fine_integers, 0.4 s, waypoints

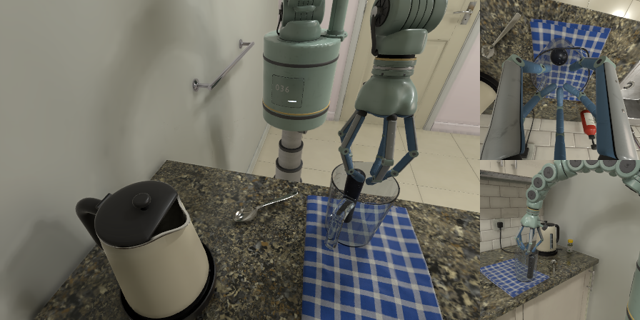R 589 322 170, 21 8 -97, 53 83 19, 31, tips 0 -39 191, 39 -13 190, 8 10 184, -8 11 184, -13 -4 184. Camera 1020 280 522, -68 -39 -63, -46 89 -5
58917,32201,17035,8523,28246,2077,3095,0,-3904,19051,3852,-1252,19049,754,1038,18406,-773,1065,18425,-1254,-407,18428

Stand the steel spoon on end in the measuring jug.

58724,32068,17932,8540,28273,2037,6810,0,-4131,19135,4035,-1276,19147,2391,3265,19099,-2317,3175,19043,-3747,-1233,19076
